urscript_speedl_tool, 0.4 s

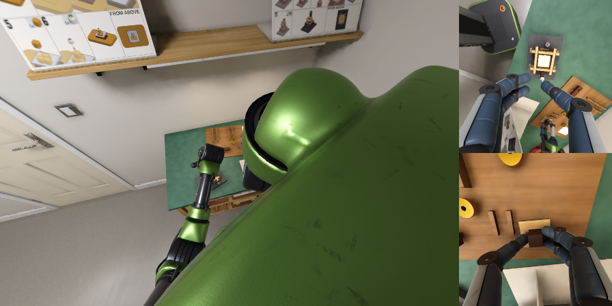R 139 915 651, 0 100 0, 98 0 21, 21, tips 0 -19 146, 12 19 147, -12 19 147. L -104 719 365, 0 100 -1, -56 1 83, 16, tips 0 17 146, 12 -16 146, -12 -16 147. Base. Head -54 57. Camera 1801, 0 84 54, 100 0 0

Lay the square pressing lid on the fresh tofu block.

speedl(in_tool([0.000, 0.000, 0.000, 0.00, 0.00, 0.00]), a=5) # right
rq_move(249) # right
set_thumb([0.000, 0.016, -0.008]) # right
set_index([0.000, -0.012, -0.006]) # right
set_middle([0.000, -0.010, -0.006]) # right
speedl(in_tool([0.000, 0.000, 0.000, 0.00, 0.00, 0.00]), a=5) # left
rq_move(220) # left
set_thumb([0.000, 0.000, 0.000]) # left
set_index([0.000, 0.000, 0.000]) # left
set_middle([0.000, 0.000, 0.000]) # left
set_base([0.000, 0.000, 0.000])
set_head([0.00, 0.00])
